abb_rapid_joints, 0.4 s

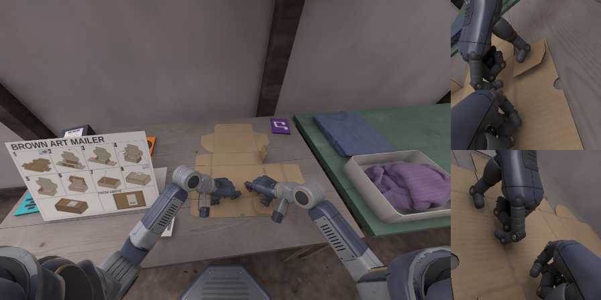R joints 89 32 -107 111 49 -57 -25, 407 -123 8, 9 10 -99, 67 73 14, 28, tips 16 18 106, 16 78 107, 6 43 74, -10 40 66, -21 40 59. L joints 36 19 -66 100 41 -77 -38, 391 1 -1, 1 0 -100, -29 96 -1, 29, tips 16 -17 107, 16 -78 107, 6 -43 75, -10 -40 67, -21 -40 59. Torso joints 564. Base. Head 0 48. Camera 109 0 623, 67 0 -74, 0 -100 0
T_ROB_R: MoveAbsJ [89.0,32.4,-107.0,111.0,48.8,-57.2,-24.7], vmax, fine, tool0;
T_ROB_R: g_MoveTo 27.5;
T_ROB_R: Set_thumb [16.4,17.8,106.2];
T_ROB_R: Set_index [16.0,77.5,107.5];
T_ROB_R: Set_middle [5.9,43.1,74.4];
T_ROB_R: Set_ring [-9.9,39.7,66.3];
T_ROB_R: Set_little [-21.3,39.6,59.1];
T_ROB_L: MoveAbsJ [36.3,19.4,-66.4,100.2,41.2,-77.3,-37.9], vmax, fine, tool0;
T_ROB_L: g_MoveTo 29.1;
T_ROB_L: Set_thumb [16.0,-16.6,106.7];
T_ROB_L: Set_index [15.9,-78.0,107.4];
T_ROB_L: Set_middle [6.2,-43.4,74.6];
T_ROB_L: Set_ring [-9.9,-40.2,66.6];
T_ROB_L: Set_little [-21.3,-39.6,59.2];
Set_torso [563.5];
Set_base [0.0,0.0,0.0];
Set_head [0.0,48.0];

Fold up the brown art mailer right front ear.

T_ROB_R: MoveAbsJ [87.1,37.2,-100.4,113.6,57.7,-61.3,-28.0], vmax, fine, tool0;
T_ROB_R: g_MoveTo 28.0;
T_ROB_R: Set_thumb [17.3,16.9,107.2];
T_ROB_R: Set_index [15.9,77.5,107.4];
T_ROB_R: Set_middle [5.9,43.0,74.3];
T_ROB_R: Set_ring [-10.4,40.6,66.4];
T_ROB_R: Set_little [-21.1,39.6,59.1];
T_ROB_L: MoveAbsJ [36.6,18.7,-66.8,99.0,40.9,-76.6,-38.7], vmax, fine, tool0;
T_ROB_L: g_MoveTo 35.3;
T_ROB_L: Set_thumb [19.0,-12.8,107.6];
T_ROB_L: Set_index [14.2,-82.9,109.3];
T_ROB_L: Set_middle [6.2,-43.4,74.8];
T_ROB_L: Set_ring [-10.4,-40.2,66.3];
T_ROB_L: Set_little [-21.1,-39.6,59.1];
Set_torso [562.6];
Set_base [0.2,0.1,0.0];
Set_head [-0.1,48.0];
